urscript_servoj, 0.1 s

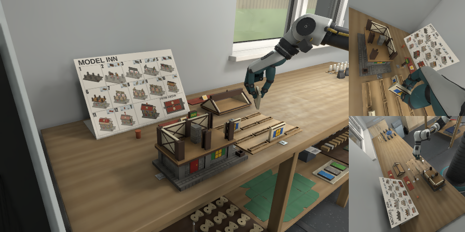R joints 9 41 99 50 -69 -19, 480 -407 162, 3 -6 -100, 92 40 0, 4, tips 15 36 124, 24 55 126, 7 56 126, -10 42 57, -22 41 52. Torso joints 463. Base. Camera 266 332 400, 55 -73 -40, -80 -59 -2
servoj([0.1500, 0.7175, 1.7319, 0.8780, -1.2028, -0.3279])
rq_move(245)
set_thumb([0.015, 0.036, 0.124])
set_index([0.024, 0.055, 0.126])
set_middle([0.007, 0.056, 0.126])
set_ring([-0.010, 0.042, 0.057])
set_little([-0.022, 0.041, 0.052])
set_torso([0.463])
set_base([0.000, 0.000, 0.0000])

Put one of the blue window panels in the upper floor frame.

servoj([0.2761, 0.6102, 1.7258, 0.9160, -1.3826, -0.5625])
rq_move(255)
set_thumb([0.016, 0.045, 0.121])
set_index([0.023, 0.050, 0.124])
set_middle([0.006, 0.051, 0.123])
set_little([-0.021, 0.041, 0.052])
